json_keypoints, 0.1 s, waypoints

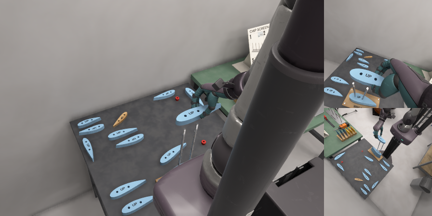R 329 -104 402, 3 34 -94, 100 -7 0, 29, tips 15 25 124, 23 70 125, 6 69 125, -10 43 56, -22 42 50. Base. Camera -154 333 1041, 61 -37 -71, -48 -88 4
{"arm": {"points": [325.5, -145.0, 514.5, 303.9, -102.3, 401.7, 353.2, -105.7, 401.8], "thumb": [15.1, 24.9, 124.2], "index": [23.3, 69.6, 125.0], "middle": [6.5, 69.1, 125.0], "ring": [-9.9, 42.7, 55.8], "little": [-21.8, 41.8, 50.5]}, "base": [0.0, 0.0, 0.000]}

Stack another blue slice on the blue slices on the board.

{"arm": {"points": [304.4, -133.5, 510.5, 289.8, -91.4, 397.7, 325.1, -93.8, 397.8], "thumb": [16.9, 46.2, 117.4], "index": [22.6, 57.8, 122.2], "middle": [6.0, 58.1, 121.3], "ring": [-9.5, 41.4, 56.7], "little": [-21.4, 41.8, 50.5]}, "base": [-0.3, -0.1, 0.000]}
